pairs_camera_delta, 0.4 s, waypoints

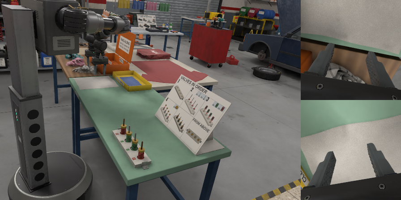R -374 -198 1768, -11 91 41, -88 10 -46, 56. L -465 -283 1927, -11 91 41, -88 10 -46, 56. Base. Camera 697, 11 -91 -41

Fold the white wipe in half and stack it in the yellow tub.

R: position x=-10 y=+90 z=+39 | L: position x=-10 y=+91 z=+39 | base forward=+0 left=+0 turn_left=+0.0
